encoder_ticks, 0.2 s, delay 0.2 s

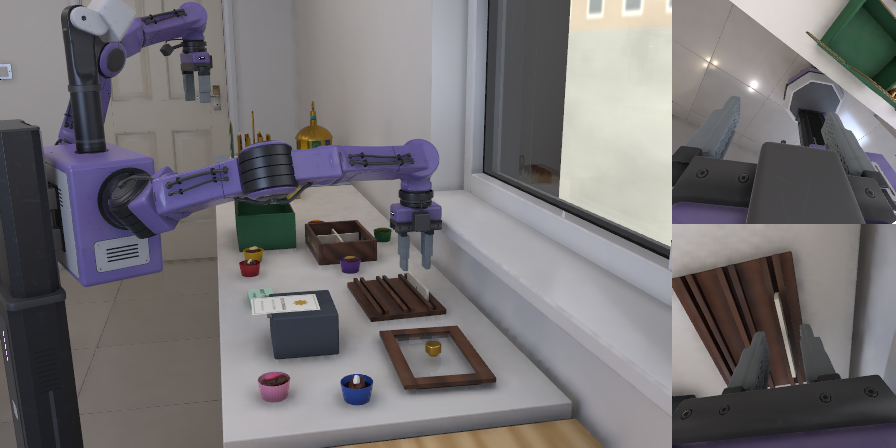R joints 128 60 44 74 79 102 -93, 546 -479 69, 0 1 -100, 92 -39 -1, 36. L joints 169 -14 -32 78 60 -124 16, 441 332 370, 0 0 -100, 0 -100 0, 94. Torso joints 603. Base. Camera -341 -1511 509, 54 80 -25, 83 -56 -2
3504,2731,2553,2895,2950,3204,994,36,3976,1893,1688,2934,2736,639,2231,94,603,0,0,2048

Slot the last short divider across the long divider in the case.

3490,2736,2554,2901,2952,3185,998,36,3976,1893,1688,2933,2736,639,2231,94,603,0,0,2048
